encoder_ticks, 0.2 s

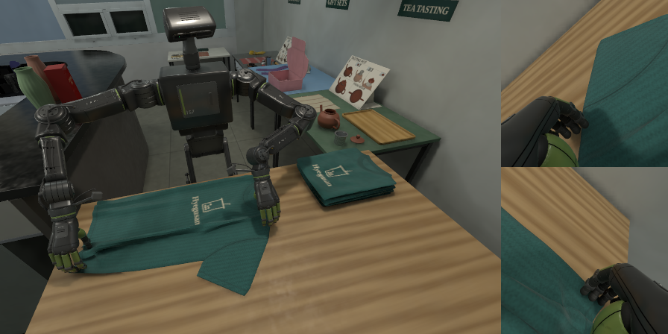R joints 88 70 -112 83 76 -31 25, 540 -454 824, 0 0 -100, 100 -1 0, 58, tips 15 11 124, 21 83 125, 4 83 125, -13 84 122, -27 86 109. L joints 69 40 -85 100 38 -69 69, 546 146 831, 0 1 -100, -100 0 0, 58, tips 15 -10 124, 21 -83 125, 3 -84 126, -13 -84 121, -27 -86 109. Torso joints 392. Base. Camera 1055 -17 1488, -76 18 -63, 26 97 -3
3051,2839,774,2996,2913,1692,2333,58,15,11,124,21,83,125,4,83,125,-13,84,122,-27,86,109,2832,2498,1085,3190,2480,1264,2830,58,15,-10,124,21,-83,125,3,-84,126,-13,-84,121,-27,-86,109,392,0,0,2048

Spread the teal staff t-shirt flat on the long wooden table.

3051,2839,774,2996,2913,1692,2333,58,15,10,124,21,83,125,4,83,125,-13,84,122,-27,86,109,2828,2496,1084,3187,2477,1267,2831,58,15,-10,124,22,-84,126,3,-85,126,-13,-84,121,-28,-86,109,392,0,0,2048
